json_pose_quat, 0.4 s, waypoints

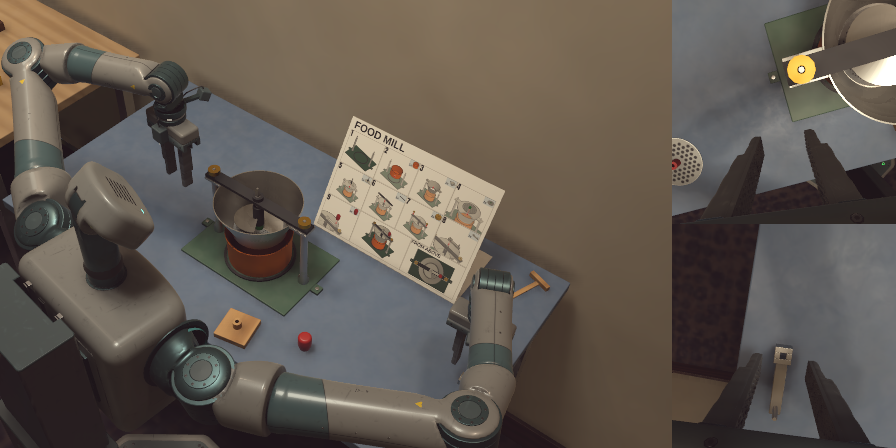R 591 -444 73, 0 0 -100, -19 98 0, 50. L 420 300 227, 0 0 -100, 0 -100 0, 47. Base. Camera -331 -862 1498, 51 46 -73, 70 -72 4
{"right": {"position": [0.591, -0.444, 0.073], "rotation": [0.001, 0.093, -0.996, -0.002], "gripper": 0.050}, "left": {"position": [0.420, 0.300, 0.227], "rotation": [0.002, 1.000, 0.001, 0.000], "gripper": 0.047}, "base": [0.000, 0.000, 0.000]}

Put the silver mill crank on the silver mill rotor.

{"right": {"position": [0.593, -0.444, 0.016], "rotation": [-0.002, 0.097, -0.995, 0.000]}, "left": {"position": [0.420, 0.301, 0.227]}}
